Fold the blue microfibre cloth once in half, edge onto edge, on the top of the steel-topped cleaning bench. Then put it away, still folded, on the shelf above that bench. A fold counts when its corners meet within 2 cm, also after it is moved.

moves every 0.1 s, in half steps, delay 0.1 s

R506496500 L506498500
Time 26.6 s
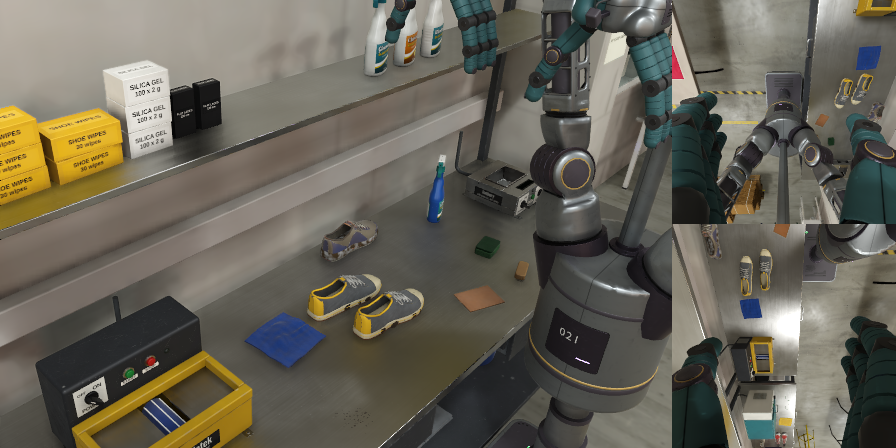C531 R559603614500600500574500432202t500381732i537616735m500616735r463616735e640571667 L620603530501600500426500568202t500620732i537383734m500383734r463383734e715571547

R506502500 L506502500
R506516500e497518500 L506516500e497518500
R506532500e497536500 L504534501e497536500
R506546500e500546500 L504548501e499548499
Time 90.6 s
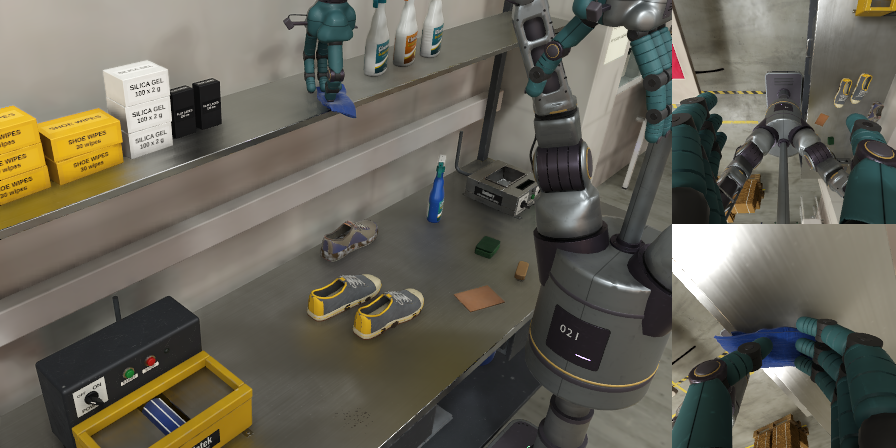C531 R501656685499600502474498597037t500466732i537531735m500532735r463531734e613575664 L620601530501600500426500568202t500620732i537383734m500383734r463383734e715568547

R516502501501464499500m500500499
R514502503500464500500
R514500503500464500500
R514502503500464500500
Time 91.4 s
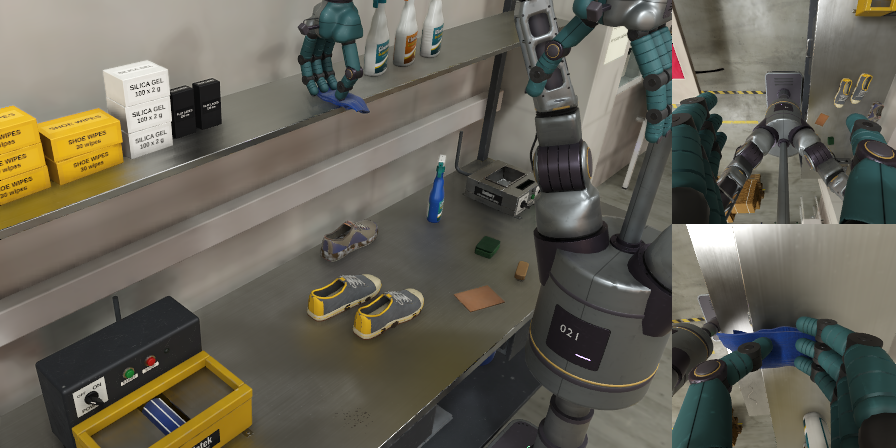C531 R505656685499600501431498573037t500466732i537531735m500531734r463531735e617575673 L620601530501600500426500568202t500620732i537383734m500383734r463383734e715568547

R507502501501492499500
Rr500502500
hold
hold
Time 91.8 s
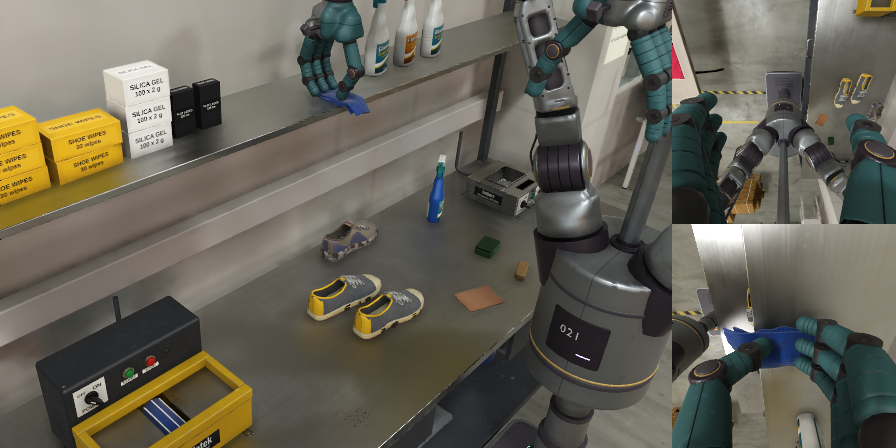C531 R505656685499600501427499568037t500466732i537531735m500531735r463531735e617575672 L620601530501600500426500568202t500620732i537383734m500383734r463383734e715568547

hold
Rr500501500
hold
R508502500
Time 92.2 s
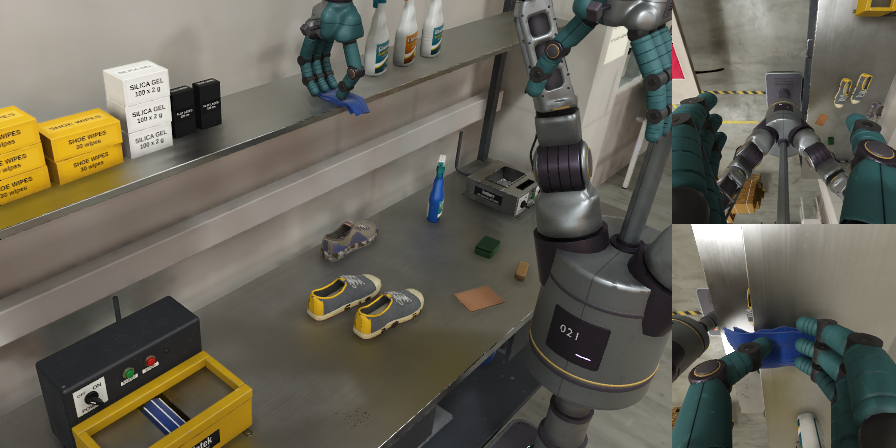C531 R505656685499600501427499568037t500466732i537531735m500531735r463531734e617575672 L620601530501600500426500568202t500620732i537383734m500383734r463383734e715568547

R513500496
R518500490t500498500
R525502483
R531500477497500500500
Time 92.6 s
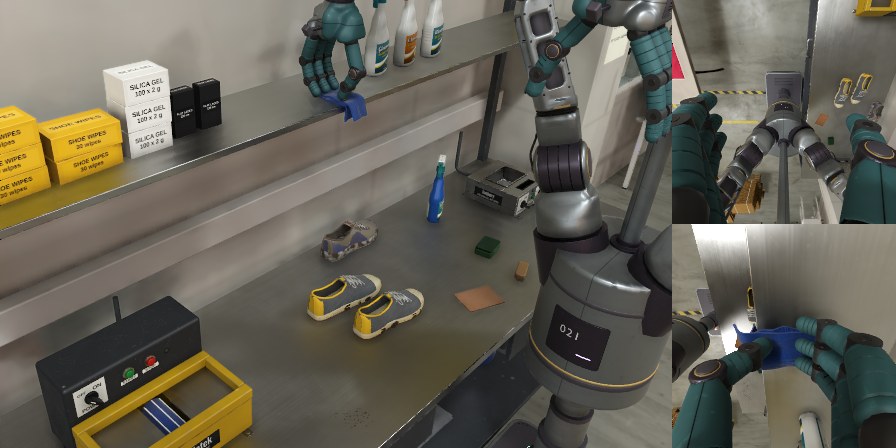C531 R506656685499600501427498568036t500466732i537531735m500531735r463532734e619576676 L620601530501600500426500568202t500620732i537383734m500383734r463383734e715568547

R535498473494500497500
R535500473493500493500r500500501
R534498474493500493500t500500501m500500499r500499500
R531498474493500493500t500501500r500499500
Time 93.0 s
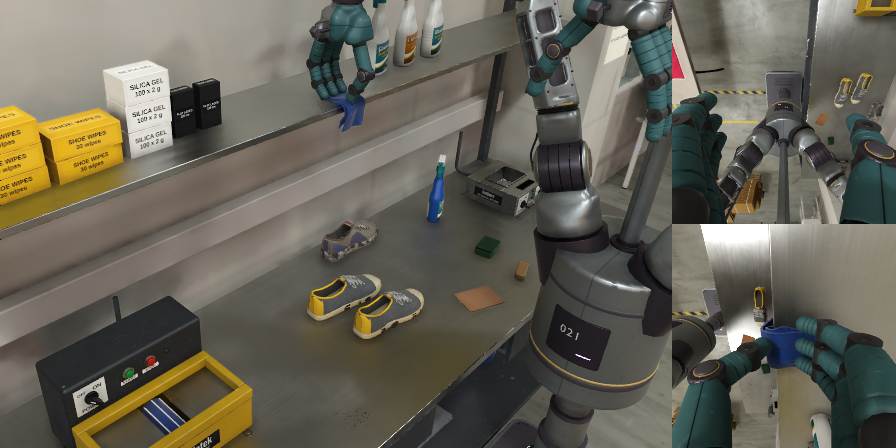C531 R512656679501600499427501568038t500465732i537531735m500531735r463532735e623577684 L620601530501600500426500568202t500620732i537383734m500383734r463383734e715569547

R529500478493500493500
R524500484
R520500488496500496500
R515500493t500501500m500501501
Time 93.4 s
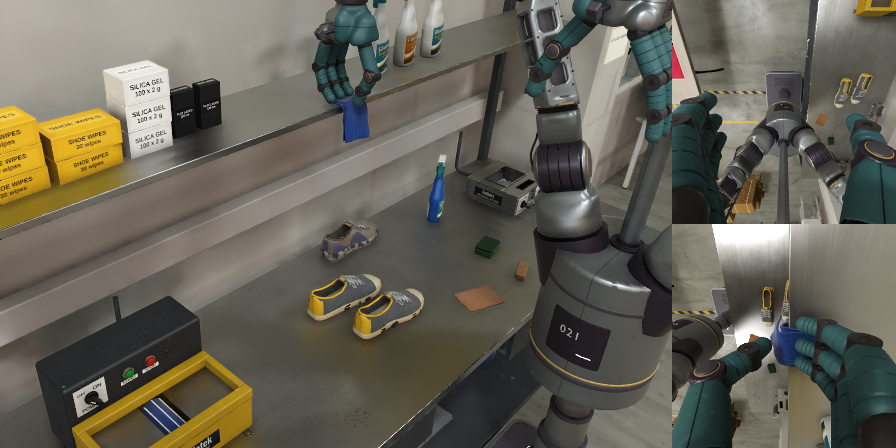C531 R516656675503600497427505568037t500465732i537531735m500531734r463531734e625578686 L620601530501600500426500568202t500620732i537383734m500383734r463383734e715568547

hold
hold
R507500498
hold
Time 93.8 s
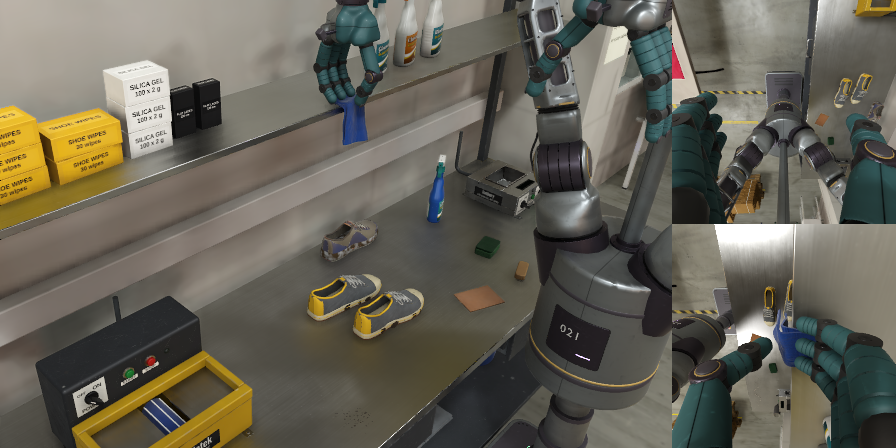C531 R517656675504600496427506568037t500466732i537531735m500531734r463531734e625578686 L620601530501600500426500568202t500620732i537383734m500383734r463383734e715568547

Rm500500501
R507500498499500499500
hold
hold
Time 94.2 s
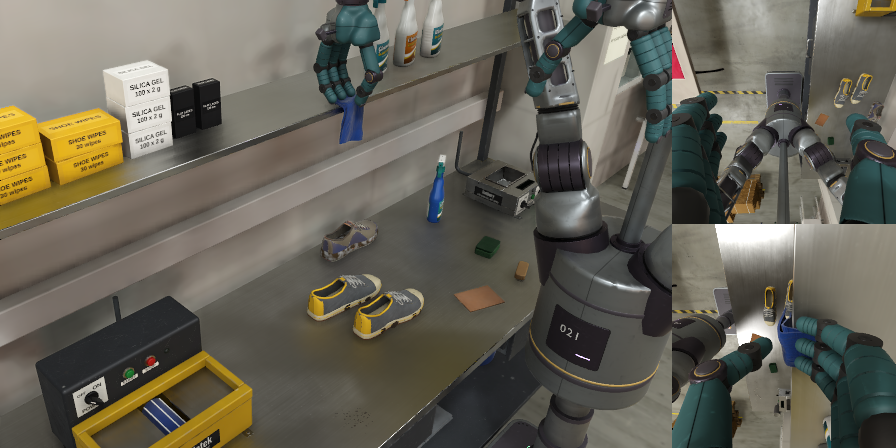C531 R517656674504600496427506568037t500466732i537531735m500531734r463531734e625578686 L620601530501600500426500568202t500620732i537383734m500383734r463383734e715568547

Rr500500501
hold
hold
hold
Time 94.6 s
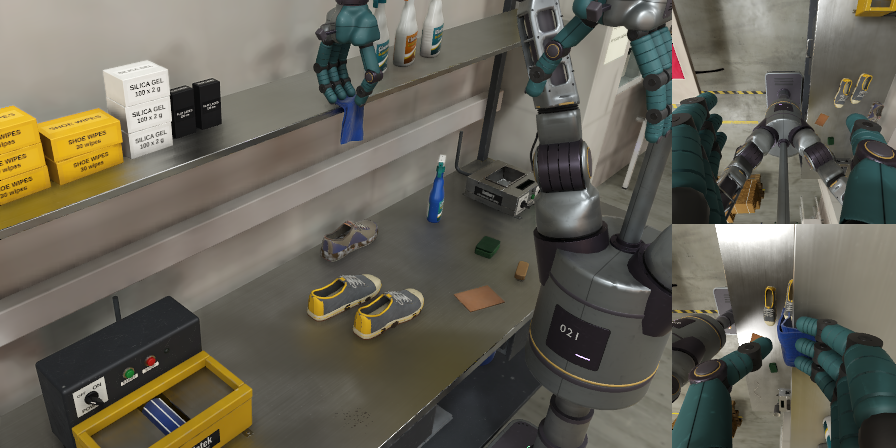C531 R517656674505600496427506568037t500466732i537531735m500531734r463531735e625578686 L620601530501600500426500568202t500620732i537383734m500383734r463383734e715568547

hold
hold
hold
hold
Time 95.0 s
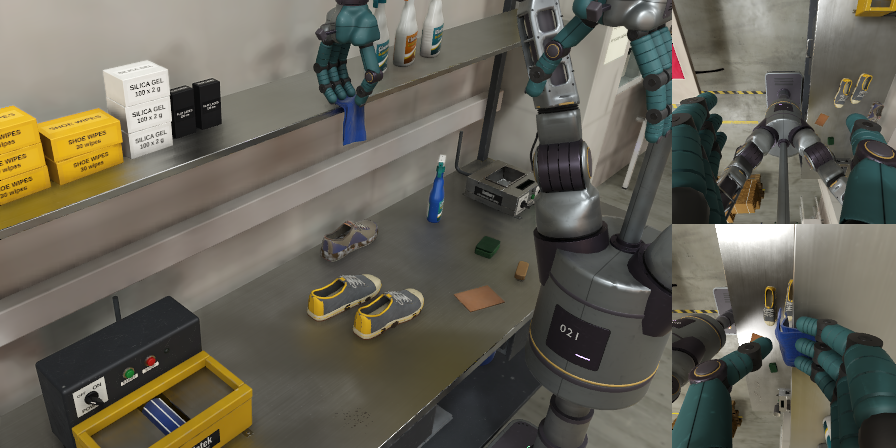C531 R517656674505600496427506568037t500466732i537531735m500531734r463531735e625578686 L620601530501600500426500568202t500620732i537383734m500383734r463383734e715568547

hold
hold
Rr500500499
hold
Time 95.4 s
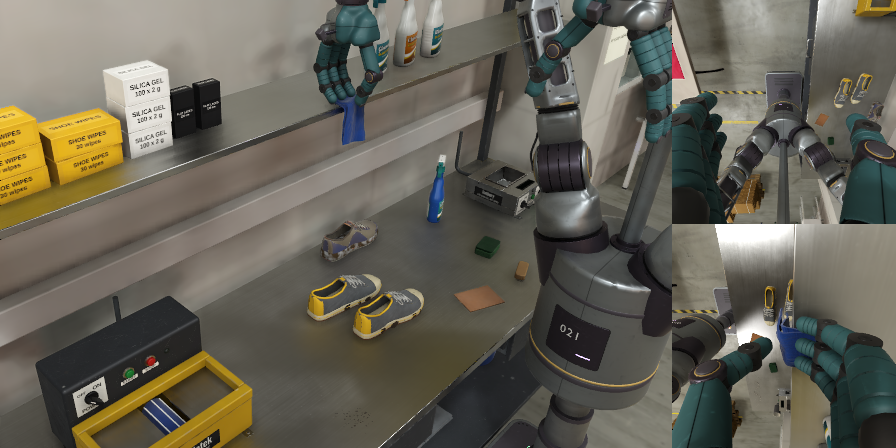C531 R517656674505600496427506568037t500466732i537531735m500531734r463531735e625578686 L620601530501600500426500568202t500620732i537383734m500383734r463383734e715568547

hold
hold
Rr500500501
hold
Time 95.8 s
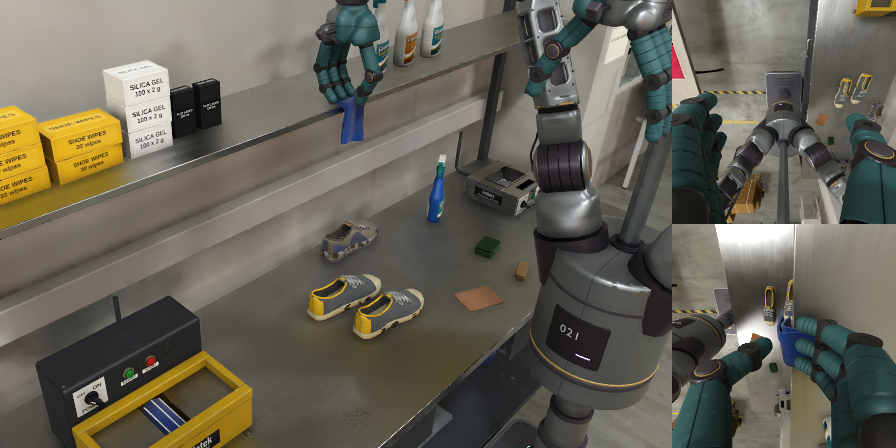C531 R517656674505600496427506568037t500466732i537531735m500531734r463531734e625578686 L620601530501600500426500568202t500620732i537383734m500383734r463383734e715568547

hold
Rm500501501
Rr500501500
hold
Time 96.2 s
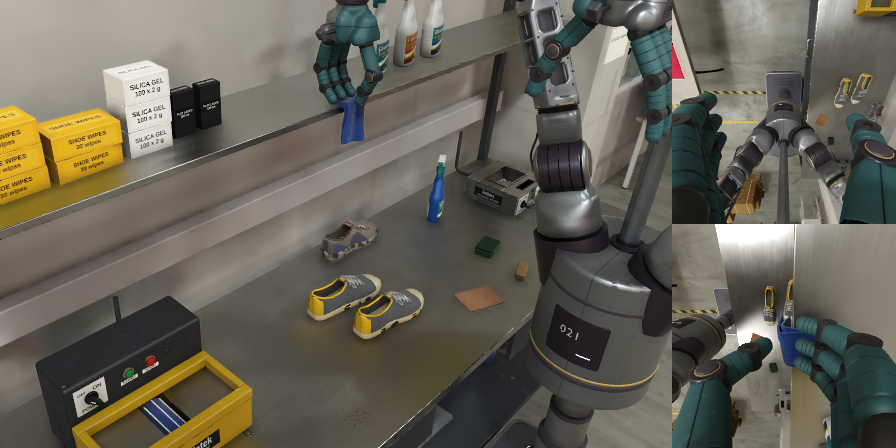C531 R517656674505600496427506568037t500466732i537531735m500531735r463531735e625578686 L620601530501600500426500568202t500620732i537383734m500383734r463383734e715568547

hold
hold
Rr500501501
hold
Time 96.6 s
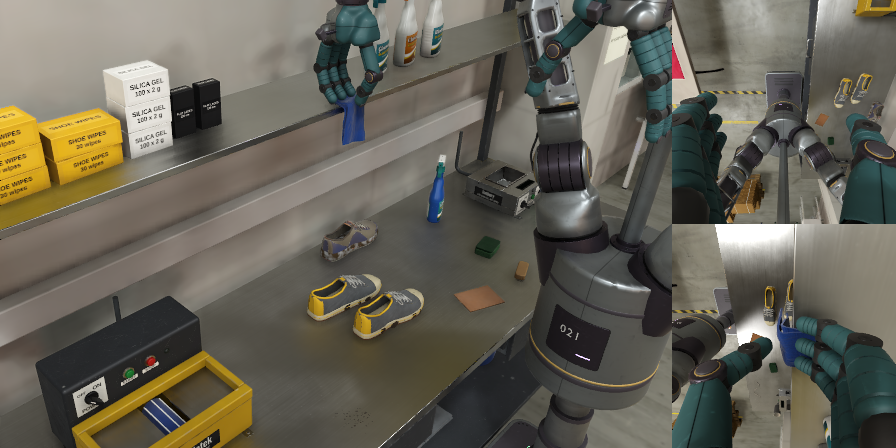C531 R517656674505600496427506568037t500466732i537531735m500531735r463531734e625578686 L620601530501600500426500568202t500620732i537383734m500383734r463383734e715568547

hold
hold
Rm500500501
hold
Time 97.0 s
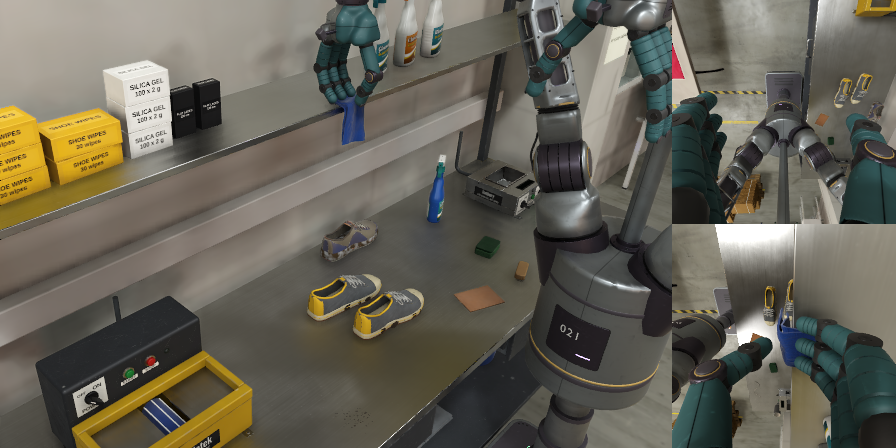C531 R517656674505600496427506568037t500466732i537531735m500531735r463531735e625578686 L620601530501600500426500568202t500620732i537383734m500383734r463383734e715568547

hold
R504500501
R499500507
R490502513m500501500
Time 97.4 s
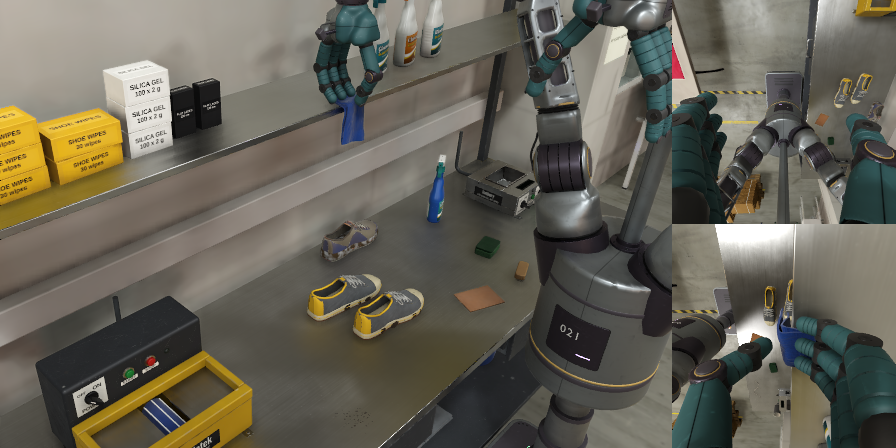C531 R517656675505600496427506568036t500466732i537531735m500530735r463531735e625578686 L620601530501600500426500568202t500620732i537383734m500383734r463383734e715568547

R481502523
R474502530m500504501
R469502534r500504501
R467502534m500505502
